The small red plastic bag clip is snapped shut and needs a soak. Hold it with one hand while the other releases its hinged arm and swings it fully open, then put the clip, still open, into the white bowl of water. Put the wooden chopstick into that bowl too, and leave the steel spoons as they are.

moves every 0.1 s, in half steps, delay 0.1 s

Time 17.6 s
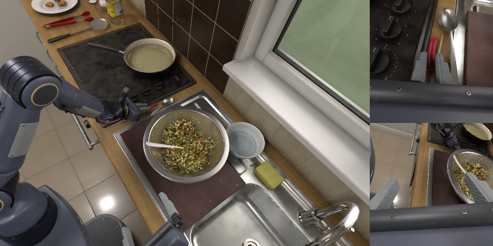C557 R485642275459547578571463560110e457575186 L473697396561557555567500426013e422594333

hold
L497486497500500500504
L495470491501502498500
L495448481501506496500
L496434473501510492500
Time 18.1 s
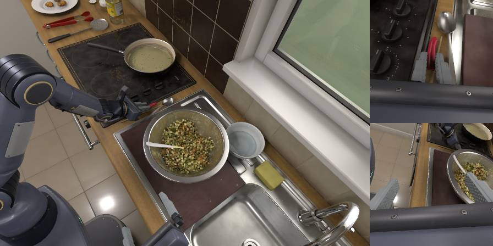C557 R485642275459547578571463560110e457575186 L473692395563556554566499424013e417590331

L502428462501516487500
L506428453502520484500
L514428443501526481500
L521430437502530479500
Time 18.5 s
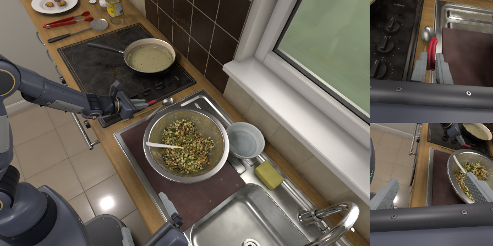C557 R485642275459547578571463560110e457575186 L473679387573550547557495418014e406583329

L523434432499530480500
L526438429499532480500
L529444428498532482500
L532448425498532484500
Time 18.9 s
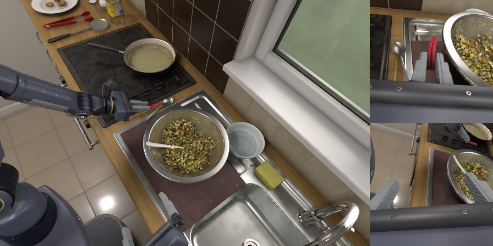C557 R485642275459547578571463560110e457575186 L479664371589538526533488406014e391579327

L536454422498532488500
R503500499501500498495 L536458420497534490500
R520502499503498493500 L539464419495534491500
R544504498505498487500 L541468417495534491500
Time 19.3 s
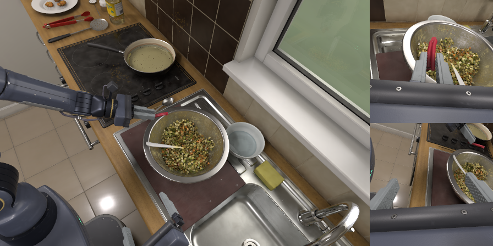C557 R487642275459547578570461560110e458575186 L487656355595531504509484402014e388578325

R574506499507496477500 L547472413496534494500
R595508499510494470495 L547476413494534498500
R606510499511494466500 L551480409494536500500
R608510500511494466495 L555486406496536500500
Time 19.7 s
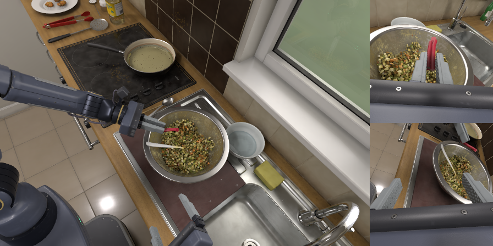C557 R506644275465549580559445559100e468577191 L498651336593529479484480403013e392578326

R607510502511494466500 L555494406498536506500
R603510502511494466495 L554500407499534508500e558510491
R593512509513494467500 L556504408500534511500
R576516520513494467495 L557506406502534512500
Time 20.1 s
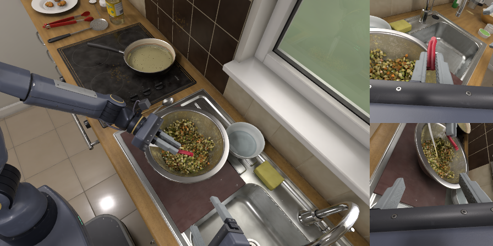C557 R528646276473550583540428556090e480582196 L510651316583533455461477411013e404580324

R542520530509496471500 L553508409503534514500
R513518533506498479495 L550508412504532512500
R497510523 L540506432504526510500
R494502509501500496495 L528504451503518508500
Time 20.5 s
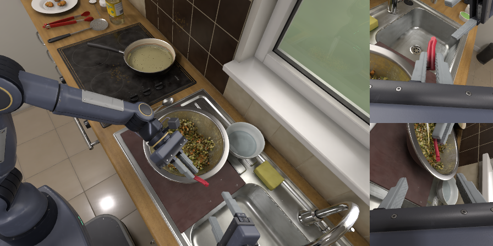C557 R534650281479549584527420553080e484584198 L520653300569541440446475420013e414583321

R496498500 L515502474502510505500
R496498499500500500495
hold
R497498501500500500495
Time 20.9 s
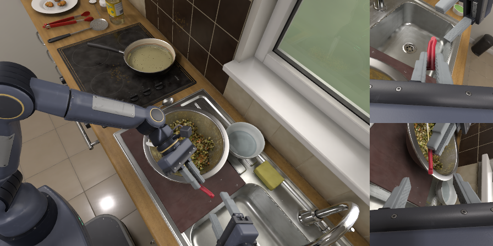C557 R533650282479549585526420553070e485585199 L523653295564544437441474423013e420585319

hold
R497498501500500500495
R496498500 L496498500
R496496500500500500495 L495498502
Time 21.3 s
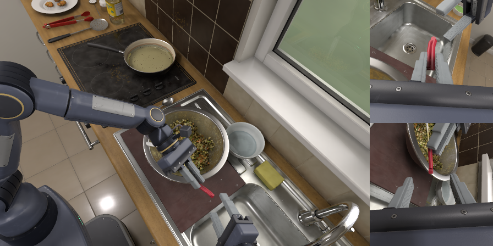C557 R533650282479549585527420553060e485585199 L523653296564544437441474423013e420585319

R496496500
R496498500500500500495
hold
R497498501500500500495
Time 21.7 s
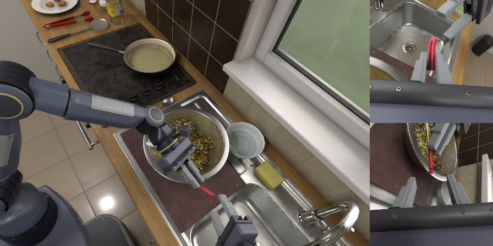C557 R533650282479549585527420553050e485584199 L522653296564544437441474423013e420585319

hold
R498498499500500500495
hold
R496498499500500500495
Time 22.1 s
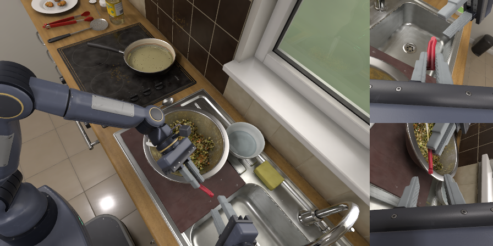C557 R533650282479549585527420553040e485584199 L522653296564544437441474423013e420585319

hold
R497498501501500498495
hold
R496502505
